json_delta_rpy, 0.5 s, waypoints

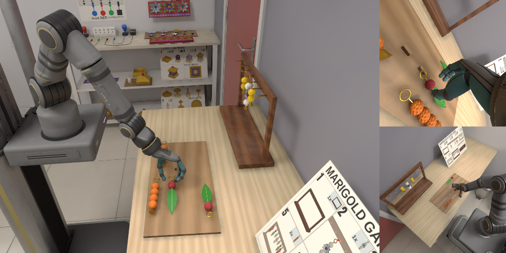R 430 -187 57, -1 -24 -97, 100 -3 0, 33, tips 12 17 104, 18 62 105, 3 62 105. Base. Camera 449 -884 703, 6 84 -55, 100 -8 -2

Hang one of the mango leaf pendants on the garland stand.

{"arm": {"position": {"x": 0.8, "y": -1.1, "z": -32.2}, "rotation": {"roll": 0.4, "pitch": -0.4, "yaw": -0.5}, "grip": 0.50, "thumb": {"thumb_x": 0.0, "thumb_y": -3.5, "thumb_z": 0.0}, "index": {"index_x": 0.0, "index_y": 3.5, "index_z": 0.0}, "middle": {"middle_x": 0.0, "middle_y": 3.0, "middle_z": 0.0}}}
